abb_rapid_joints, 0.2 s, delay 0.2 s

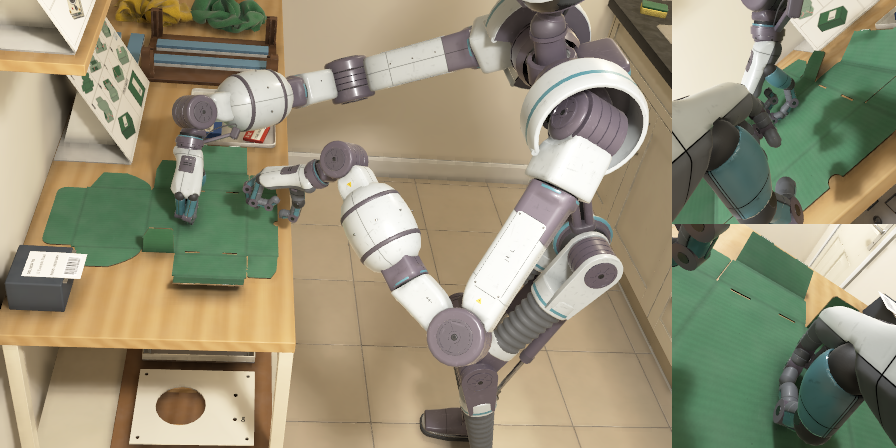R joints 77 21 -56 66 82 -68 -50, 826 -8 0, 1 2 -100, 18 98 2, 0, tips 24 49 132, 28 62 133, 9 56 79. L joints 48 30 -43 124 12 -81 40, 645 35 61, 20 -4 -98, -95 23 -20, 25, tips 24 -26 134, 25 -90 135, 8 -54 93. Torso joints 496. Base. Camera 722 1582 1246, -12 -78 -61, -99 7 11
T_ROB_R: MoveAbsJ [77.5,20.8,-55.9,65.8,81.9,-67.8,-50.4], vmax, fine, tool0;
T_ROB_R: g_MoveTo 0.0;
T_ROB_R: Set_thumb [23.8,48.9,131.6];
T_ROB_R: Set_index [28.4,62.4,133.0];
T_ROB_R: Set_middle [8.5,56.2,78.6];
T_ROB_L: MoveAbsJ [47.9,29.5,-42.8,123.6,12.0,-80.9,39.7], vmax, fine, tool0;
T_ROB_L: g_MoveTo 25.4;
T_ROB_L: Set_thumb [23.7,-26.5,133.6];
T_ROB_L: Set_index [25.1,-90.3,135.3];
T_ROB_L: Set_middle [8.1,-54.2,92.8];
Set_torso [495.7];
Set_base [0.0,0.0,0.0];

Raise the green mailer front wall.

T_ROB_R: MoveAbsJ [77.8,21.3,-56.1,67.2,80.9,-68.5,-49.0], vmax, fine, tool0;
T_ROB_R: Set_thumb [27.8,69.0,121.4];
T_ROB_R: Set_index [32.4,46.1,122.9];
T_ROB_R: Set_middle [8.6,56.3,78.6];
T_ROB_L: MoveAbsJ [48.1,29.5,-42.7,123.7,12.0,-81.0,39.6], vmax, fine, tool0;
T_ROB_L: g_MoveTo 25.6;
T_ROB_L: Set_thumb [23.9,-26.8,133.6];
T_ROB_L: Set_index [25.1,-90.4,135.4];
Set_torso [494.6];
Set_base [-0.1,0.0,0.0];
